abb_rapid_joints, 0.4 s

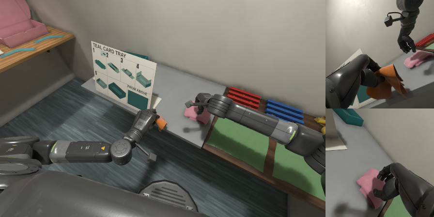R joints 63 32 -84 101 26 -63 69, 517 -56 886, 11 6 -99, 97 20 12, 34, tips 15 22 124, 21 71 126, 4 72 125, -13 72 122, -28 74 110. L joints 21 54 -74 130 -51 -60 94, 387 132 917, 69 -16 -71, -69 16 -71, 4, tips 15 -35 125, 21 -54 127, 3 -54 127, -13 -48 122, -28 -49 110. Torso joints 347. Base. Head 14 52. Camera 69 19 1431, 59 15 -80, 24 -97 0
T_ROB_R: MoveAbsJ [63.3,31.8,-84.3,100.8,26.0,-62.7,69.2], vmax, fine, tool0;
T_ROB_R: g_MoveTo 34.4;
T_ROB_R: Set_thumb [15.0,22.1,124.2];
T_ROB_R: Set_index [21.2,71.4,125.7];
T_ROB_R: Set_middle [4.2,71.6,125.3];
T_ROB_R: Set_ring [-12.6,72.1,121.6];
T_ROB_R: Set_little [-27.6,73.9,109.6];
T_ROB_L: MoveAbsJ [21.2,54.1,-73.8,130.3,-51.1,-60.3,93.8], vmax, fine, tool0;
T_ROB_L: g_MoveTo 3.8;
T_ROB_L: Set_thumb [14.8,-35.3,125.2];
T_ROB_L: Set_index [21.1,-54.0,126.7];
T_ROB_L: Set_middle [2.5,-54.3,126.9];
T_ROB_L: Set_ring [-12.6,-48.2,121.7];
T_ROB_L: Set_little [-27.7,-48.7,109.6];
Set_torso [347.3];
Set_base [0.0,0.0,0.0];
Set_head [14.1,52.1];

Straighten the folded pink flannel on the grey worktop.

T_ROB_R: MoveAbsJ [62.7,26.3,-82.1,97.3,25.5,-76.2,80.7], vmax, fine, tool0;
T_ROB_R: g_MoveTo 37.2;
T_ROB_R: Set_thumb [14.9,20.6,124.2];
T_ROB_R: Set_index [21.2,72.8,125.7];
T_ROB_R: Set_middle [4.2,72.2,125.2];
T_ROB_R: Set_ring [-12.6,73.6,121.6];
T_ROB_R: Set_little [-27.6,75.4,109.6];
T_ROB_L: MoveAbsJ [17.4,58.1,-74.1,133.2,-55.4,-61.9,96.8], vmax, fine, tool0;
T_ROB_L: g_MoveTo 0.0;
T_ROB_L: Set_thumb [19.7,-73.6,106.3];
T_ROB_L: Set_index [19.3,-30.5,115.7];
T_ROB_L: Set_middle [4.6,-41.0,120.0];
T_ROB_L: Set_ring [-13.0,-47.5,121.4];
T_ROB_L: Set_little [-27.8,-48.7,109.6];
Set_torso [348.3];
Set_base [0.1,-0.1,0.0];
